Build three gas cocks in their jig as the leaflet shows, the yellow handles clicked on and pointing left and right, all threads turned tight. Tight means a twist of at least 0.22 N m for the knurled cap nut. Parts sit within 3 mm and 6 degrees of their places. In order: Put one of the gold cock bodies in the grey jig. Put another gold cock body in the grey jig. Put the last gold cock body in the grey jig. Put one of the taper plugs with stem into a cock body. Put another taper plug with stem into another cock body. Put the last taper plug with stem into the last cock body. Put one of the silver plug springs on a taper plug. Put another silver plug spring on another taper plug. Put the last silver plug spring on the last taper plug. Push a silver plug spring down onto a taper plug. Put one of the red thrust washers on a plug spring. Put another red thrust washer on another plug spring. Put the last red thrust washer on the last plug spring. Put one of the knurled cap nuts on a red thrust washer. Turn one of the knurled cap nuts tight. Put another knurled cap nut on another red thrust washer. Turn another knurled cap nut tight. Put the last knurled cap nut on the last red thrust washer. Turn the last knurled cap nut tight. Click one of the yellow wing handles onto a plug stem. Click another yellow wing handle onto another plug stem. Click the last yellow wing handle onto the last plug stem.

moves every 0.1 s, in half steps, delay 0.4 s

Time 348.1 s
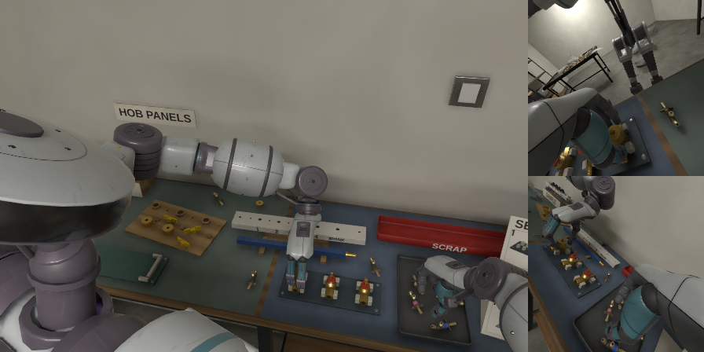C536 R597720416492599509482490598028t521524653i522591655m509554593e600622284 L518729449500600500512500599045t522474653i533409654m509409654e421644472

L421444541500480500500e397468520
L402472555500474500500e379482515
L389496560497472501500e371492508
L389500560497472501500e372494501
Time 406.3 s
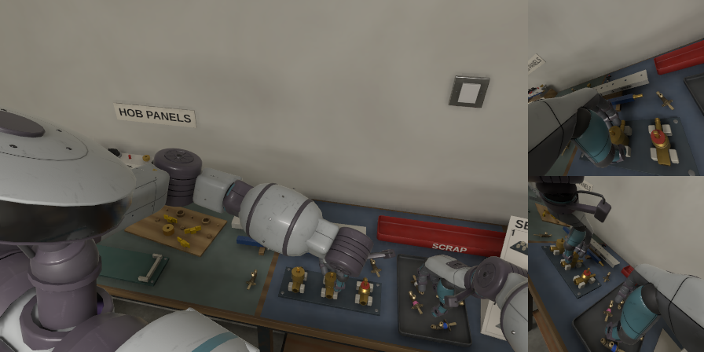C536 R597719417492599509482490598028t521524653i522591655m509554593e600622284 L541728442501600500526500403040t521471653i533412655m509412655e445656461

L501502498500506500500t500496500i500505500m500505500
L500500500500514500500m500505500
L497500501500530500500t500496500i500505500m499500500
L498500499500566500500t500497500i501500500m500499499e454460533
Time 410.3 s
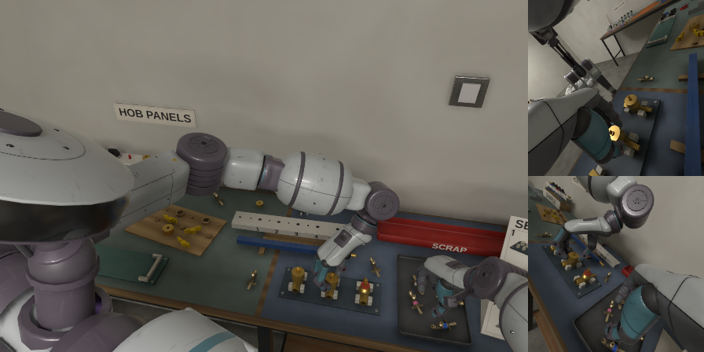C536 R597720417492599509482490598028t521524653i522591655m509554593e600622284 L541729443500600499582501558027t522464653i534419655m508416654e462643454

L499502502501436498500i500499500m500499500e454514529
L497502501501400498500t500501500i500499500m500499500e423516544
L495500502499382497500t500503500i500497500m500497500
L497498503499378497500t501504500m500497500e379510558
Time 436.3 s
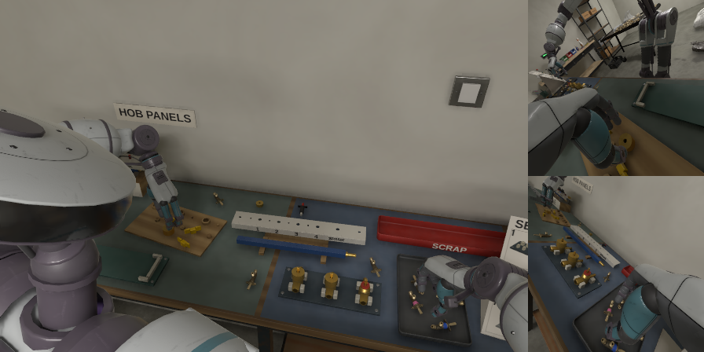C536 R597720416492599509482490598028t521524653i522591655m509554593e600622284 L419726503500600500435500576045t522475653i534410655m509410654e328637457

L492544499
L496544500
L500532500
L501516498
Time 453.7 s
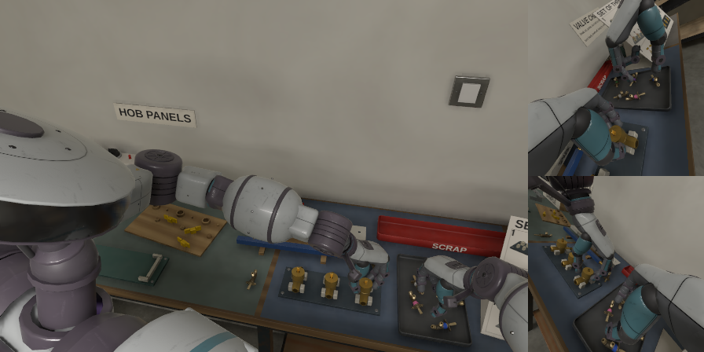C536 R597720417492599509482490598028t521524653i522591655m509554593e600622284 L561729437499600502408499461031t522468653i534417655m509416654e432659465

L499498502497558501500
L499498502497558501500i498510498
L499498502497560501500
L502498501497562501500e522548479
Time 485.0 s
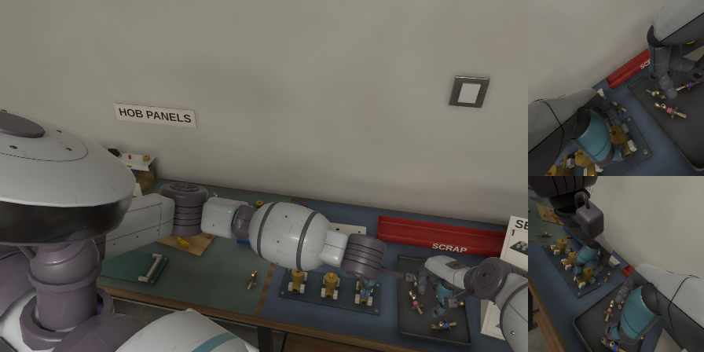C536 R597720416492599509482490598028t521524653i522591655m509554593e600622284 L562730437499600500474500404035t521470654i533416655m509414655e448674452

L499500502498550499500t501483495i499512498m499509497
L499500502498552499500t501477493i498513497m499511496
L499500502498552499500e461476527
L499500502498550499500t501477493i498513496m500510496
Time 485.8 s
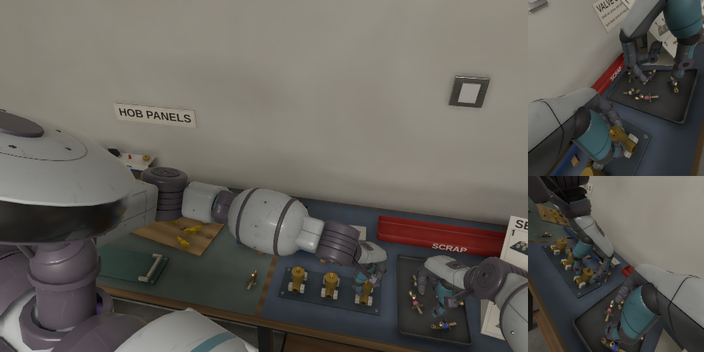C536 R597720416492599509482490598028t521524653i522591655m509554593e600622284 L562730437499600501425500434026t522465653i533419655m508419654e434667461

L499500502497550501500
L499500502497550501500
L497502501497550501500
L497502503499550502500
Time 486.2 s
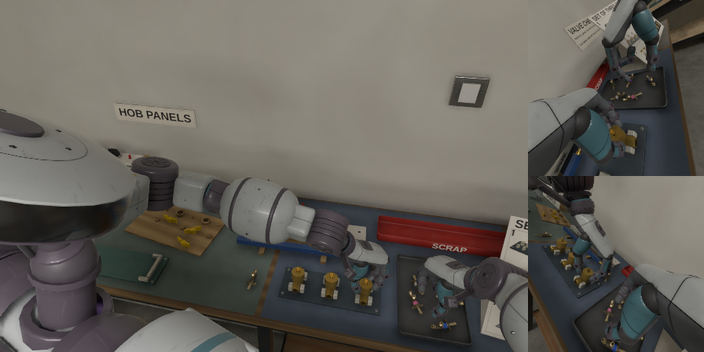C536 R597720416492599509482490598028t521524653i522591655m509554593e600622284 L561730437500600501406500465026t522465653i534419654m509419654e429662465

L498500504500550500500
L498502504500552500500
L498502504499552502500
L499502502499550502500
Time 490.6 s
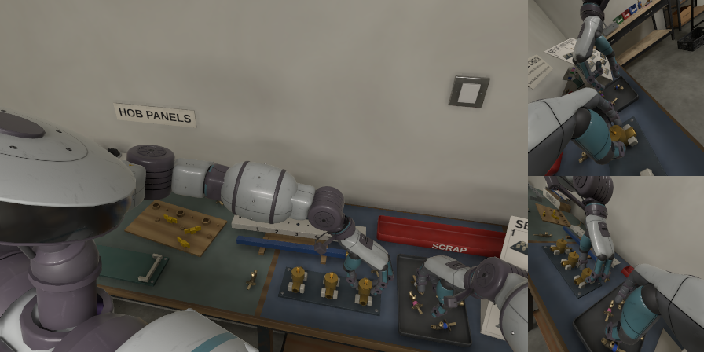C536 R597720416492599509482490598028t521524653i522591655m509554593e600622284 L561729437500600500404500527029t522466653i534416655m509417654e428657468

L498500499500540500500
L498500499499540502500t495478493i498516496
L498500499499540502500
L498500499499538502500
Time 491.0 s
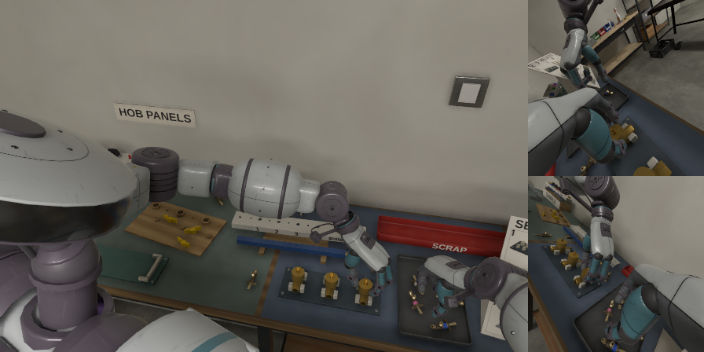C536 R597720417492599509482490598028t521524653i522591655m509554593e600622284 L561729438500600500415500552026t526463652i533416655m508419654e431658466

L498500499500496500500t493479493i499517495m501508497
hold
hold
hold
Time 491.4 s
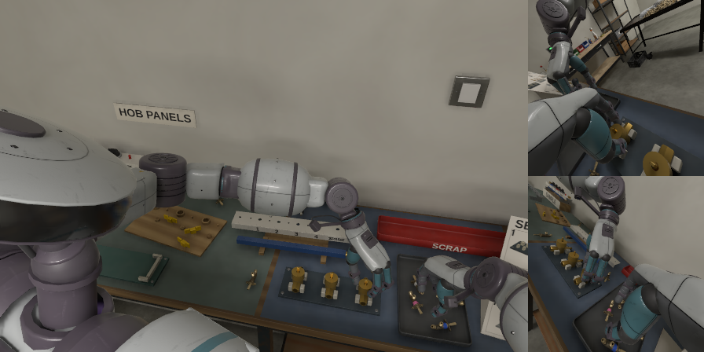C536 R597720417492599509482490598028t521524653i522591655m509554593e600622284 L562729438501600499432501573025t527463652i533415655m507420653e436660464

Lt493479493
Lt494483495i498513497m501507498
Lt497493498i499505499m500503499
L498498499t501500500i500499500m500499500
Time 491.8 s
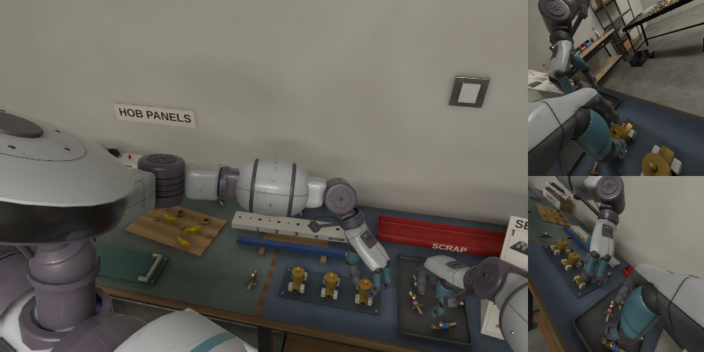C536 R597719416492599509482490598028t521524653i522591655m509554593e600622284 L561729438501600499428501569025t525463652i534416655m508420653e435661464

Lt500501500
Lm500499500
Lt499501500i500499500m500499500
L500500500t499502500i500498500m500498500
Lt498507500i500494500m500493500
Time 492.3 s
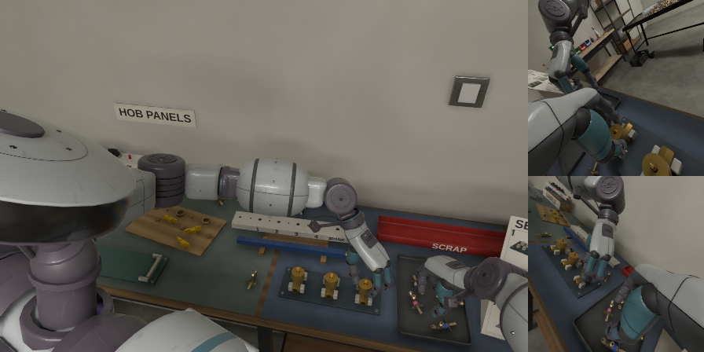C536 R597720416492599509482490598028t521524653i522591655m509554593e600622284 L561729438501600500428501569028t526464653i534414655m508419654e435660464

Lt497508500i499495499m501491500
Lt497507500i499498499
Lm501498500
hold
Lt499501500
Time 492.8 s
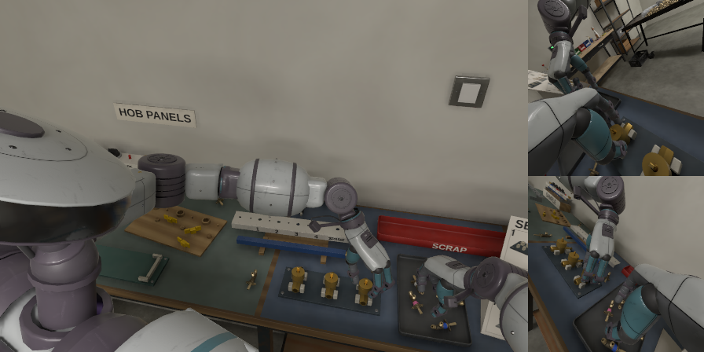C536 R597720416492599509482490598028t521524653i522591655m509554593e600622284 L561729438500600500428501570034t525467653i535412655m508415654e435660464

hold
L500498500
L500484500
L500468500
L500448500e497468512
L500436500e499460513
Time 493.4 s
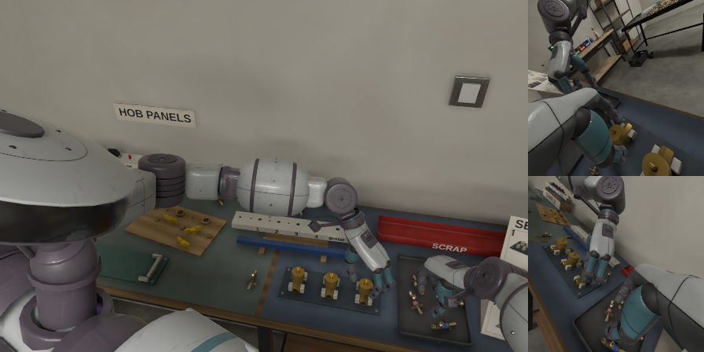C536 R597720416492599509482490598028t521524653i522591655m509554593e600622284 L561729438500600500428501570045t522474653i534410654m509410654e435660464

L500438500
L500454500
L500474500
L502484501
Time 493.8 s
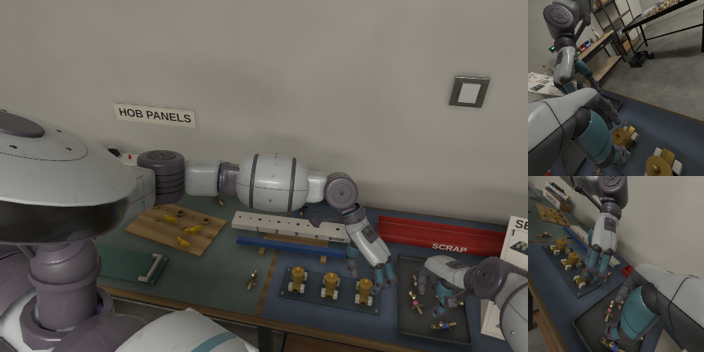C536 R597720417492599509482490598028t521524653i522591655m509554593e600622284 L561723438501600500428501570045t522474653i534410654m509410654e435657465

hold
L500498500
hold
hold
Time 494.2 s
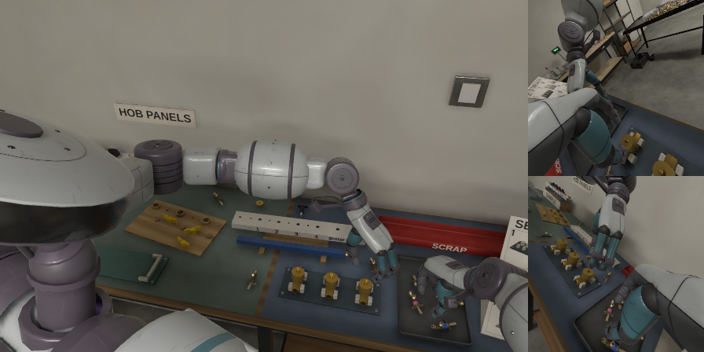C536 R597720416492599509482490598028t521524653i522591655m509554593e600622284 L561713438501600500428501570045t522474653i534410654m509410654e434652467

Li500499501
Lt499508502i498490503m499511494
Lt499522502i495476502m498529475
Lt500531501i490468499m499532456
Lt500531497i491472496m501523451
Li493484496m501509469
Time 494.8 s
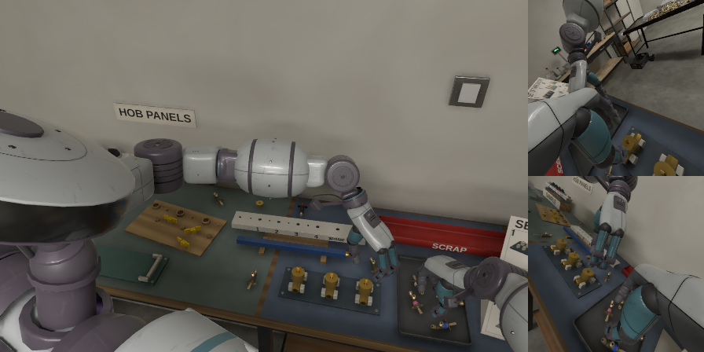C536 R597720416492599509482490598028t521524653i522591655m509554593e600622284 L561712438500600500428501570045t522474653i534409655m509410654e435652467

Lm501502482
Lm500501493
Lm500500495
Lm500500498
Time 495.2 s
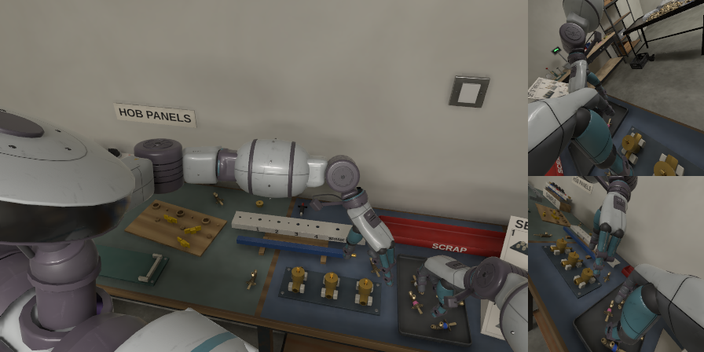C536 R597720416492599509482490598028t521524653i522591655m509554593e600622284 L562712438500600500428501570078t521507653i524374654m508444605e435652467

L494500504t500492502i499502501
L472500515500502500500t500489502i499505502
L445500529500504500500t501486501i500508501e449498520
L416500546500506500500t500488500i500510501e420498526
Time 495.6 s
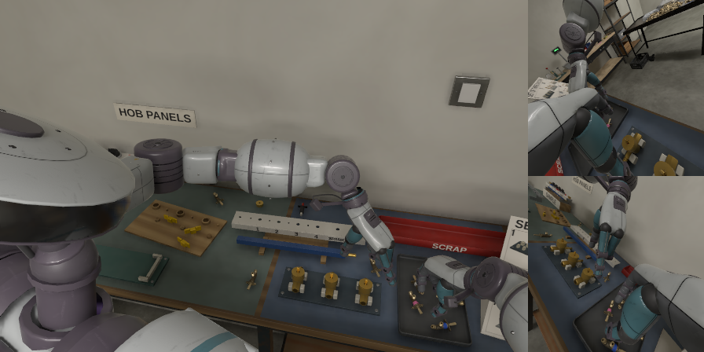C536 R597720416492599509482490598028t521524653i522591655m509554593e600622284 L562712438500600500428501570085t521513652i522371653m508446594e435652467

L397500557498508499500t500490500i500510500e403500525
L387500560498508499500t500491500i500507499e396502522
L387500560497508501500t500490500i500507499e397502518
L387502560497508501500t500489500i500508500e400500513
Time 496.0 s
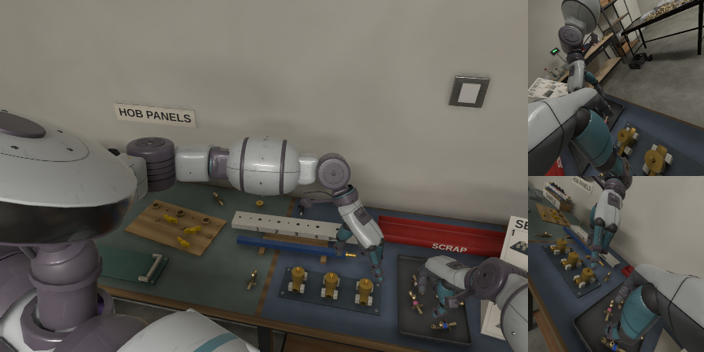C536 R597720416492599509482490598028t521524653i522591655m509554593e600622284 L554712442501600500430500571068t522501654i521379655m508445593e429652469

L389500560497510501500t500489500i500510500e402496507
L389500560499510502500t500490500i500511500e405494504
L387502560499508502500t500492500i500511500e409494501
L387502560497508501500t500492500i500511500e410494498
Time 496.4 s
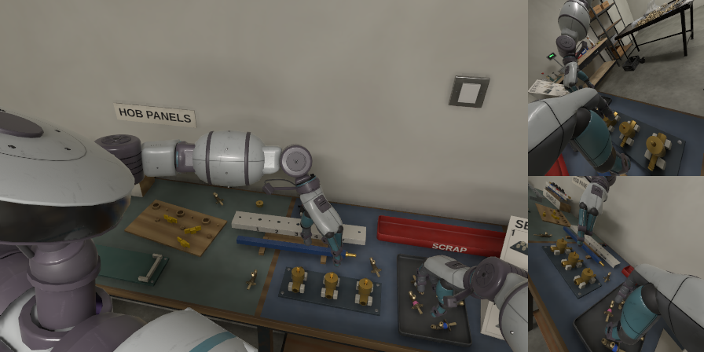C536 R597720416492599509482490598028t521524653i522591655m509554593e600622284 L531712454502600499434502575052t521489653i521389655m508445593e408652473

L389498560497510501500t500492500i501511500e414490495
L387502560499510502500t500491500i501511500e418490490
L387502560499508502500t500491500i501511500e420490489
L388498562499508502500t500498499i500504499e425486487
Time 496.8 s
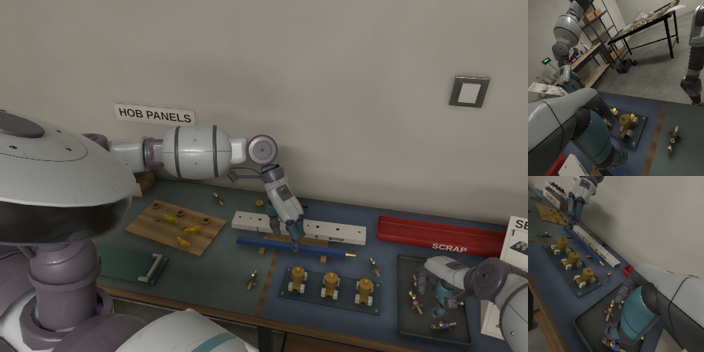C536 R597720416492599509482490598028t521524653i522591655m509554593e600622284 L508712466502600499439502579034t521477653i521402655m508445593e387651474

L387504560497510503500t501489497i502513497m500500497e430488486
L389500560499510502500t500499500i500502500m500500501e435486484
L389500560499508502500t500499501i500501501m500500501e438486483
L389498560499508502500t500501501i500499501m500500501e442484483
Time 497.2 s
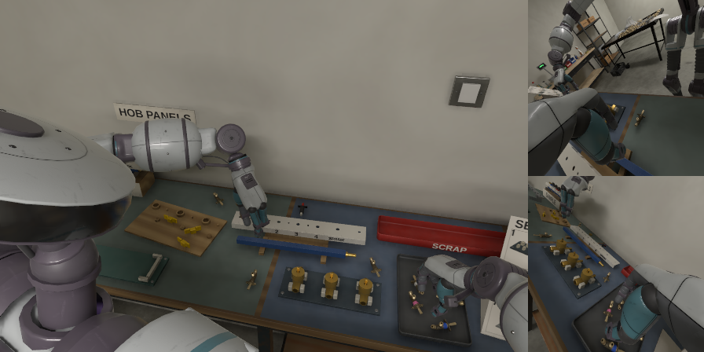C536 R597719417492599509482489598028t521524653i522591655m509554593e600622284 L484712478503600498444503583017t521467653i523415655m508446593e369649472

L389504560497508501500t501487497i502513497m500500497e449488483
L394520558499508502500t500497499i500502499m500500499e457494484
L408538551499508502500t499502501i499497501m500500501e470500488
L441556532t499507502
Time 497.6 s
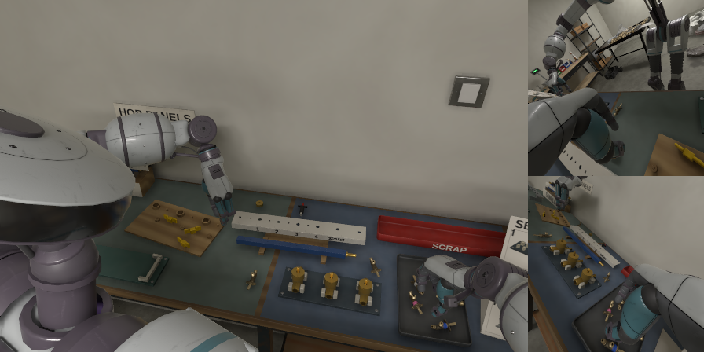C536 R597719417492599509482490598028t521524653i522591655m509554593e600622284 L461712490502600497449504586013t521465653i523419655m508446593e354646469

L473558517
L493544506
L500524500
L503508499
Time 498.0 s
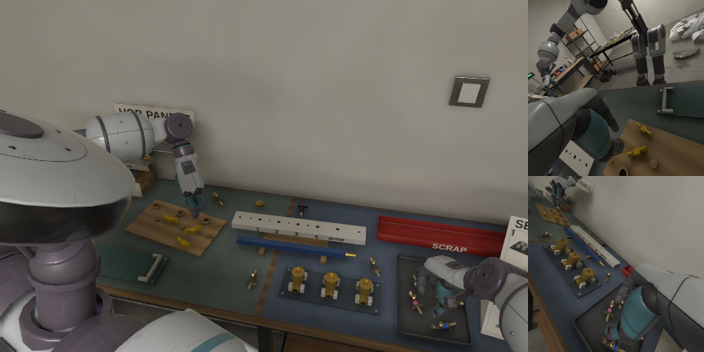C536 R597720416492599509482490598028t521524653i522591655m509554593e600622284 L440717500502600496454505589008t521462653i523422654m508446592e344645465

hold
hold
hold
L498518504500502500500
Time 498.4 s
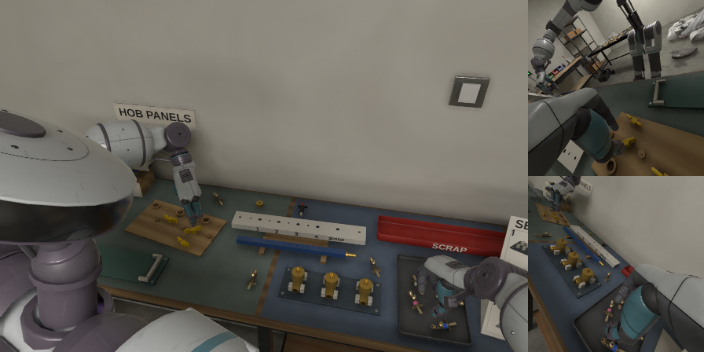C536 R597720417492599509482490598028t521524653i522591655m509554593e600622284 L438725502502600496454504589011t521464653i523420655m508445593e345648465

L496534505
L497546503
L497542501
L500530500
L500516500
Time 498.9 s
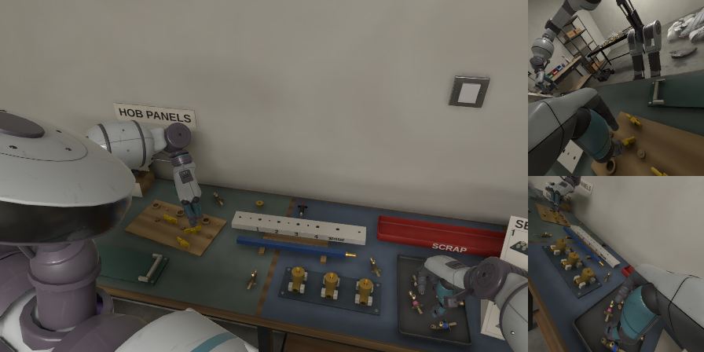C536 R597720416492599509482490598028t521524653i522591655m509554593e600622284 L438726502502600496455504589011t521464653i523420655m508445593e345648465

hold
hold
hold
Lt500495500i500504500
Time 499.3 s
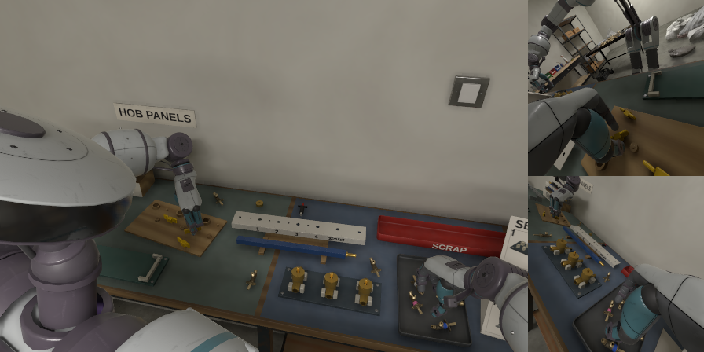C536 R597720417492599509482490598028t521524653i522591655m509554593e600622284 L437735502502600496455504589011t521464653i523420655m508445593e347652464

Lt500494500i500505500
Lt500494500i501506500
Lt500495500i501506500
Lt500495500i501506500
Lt500499500i500502500
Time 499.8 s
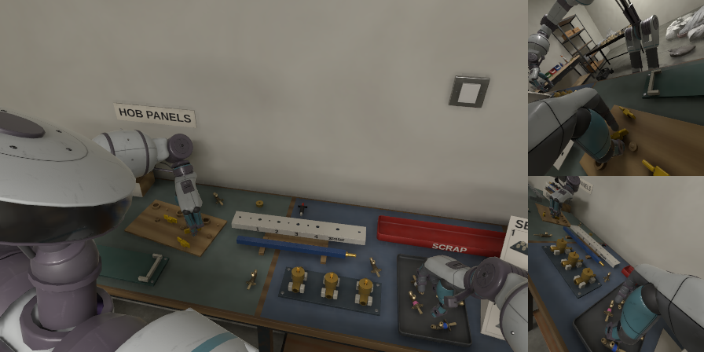C536 R597720416492599509482490598028t521524653i522591655m509554593e600622284 L437735502502600496455504589009t521462653i523421655m508445593e347652464

Lt501493497i501507497m500500498
Lt501486495i502514495m500501496
Lt502481493i503518493
Lm500500496
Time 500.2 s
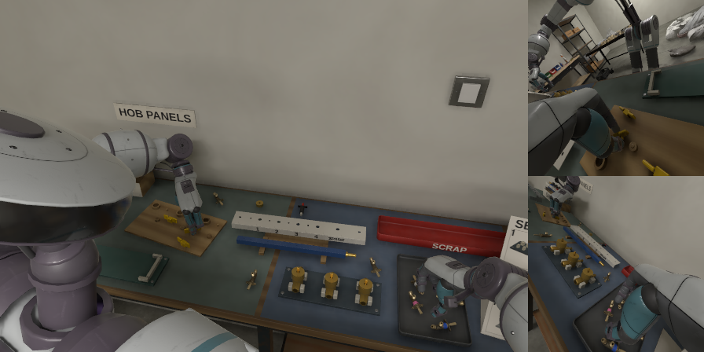C536 R597720416492599509482490598028t521524653i522591655m509554593e600622284 L437735502502600496455504589002t521457654i524426656m508445593e347652464

Lm500500496
Li503518493m500500496
L500498500m500500496
L500494500
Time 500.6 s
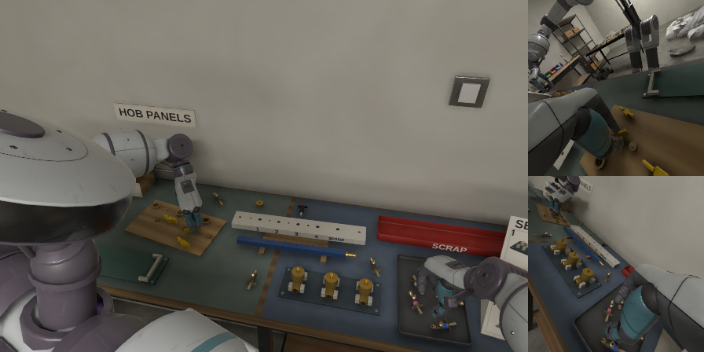C536 R597720416492599509482490598028t521524653i522591655m509554593e600622284 L437735502502600496455504589000t521456653i524428655m508446589e347652464

L500476500i503517494m500500496e495484502
L500452500e490476503
L502424501t503482494m500500496e487468501
L503398497e485464500
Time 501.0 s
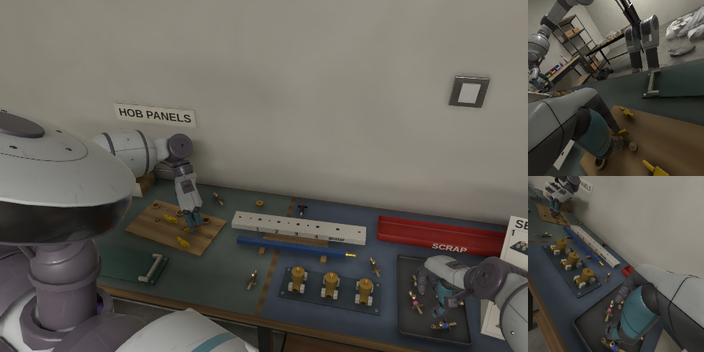C536 R597720416492599509482490598028t521524653i522591655m509554593e600622284 L437735502502600496455504589000t521456653i524428655m509446585e347652464

L522396483500504500500e498466506
L555418462500512500500m500498499e523480514
L584454444500520500500e549498522
L603480434497522501500e567510525
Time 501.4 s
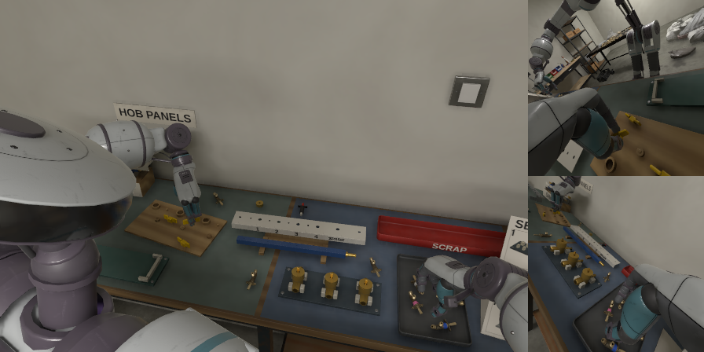C536 R597720417492599509482490598028t521524653i522591655m509554593e600622284 L438723502502600496455504589000t521456653i524428655m509446580e345648465

L606496431497522501500e578516526
L604500430500522500500e583516523
L602498430500522500500e589514521
L603498428500524500500e596514518
